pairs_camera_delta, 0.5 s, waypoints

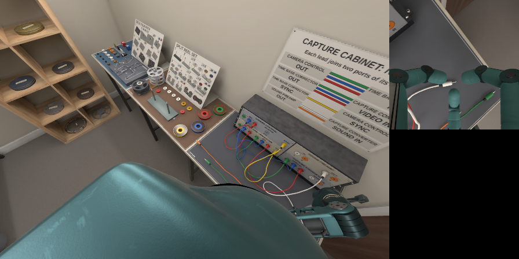R 507 329 561, 35 63 69, -43 76 -48, 26, tips 0 -21 136, 18 11 136, -18 10 136. Base. Camera 1614, 0 -55 -84

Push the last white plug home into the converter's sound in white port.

position x=-5 y=+3 z=+27 rotation rx=+11.2 ry=-8.0 rz=+22.3 grip=-1 thumb thumb_x=+0 thumb_y=+1 thumb_z=-1 index index_x=+0 index_y=+0 index_z=+0 middle middle_x=+0 middle_y=+0 middle_z=-1 | base forward=+0 left=+0 turn_left=+0.0
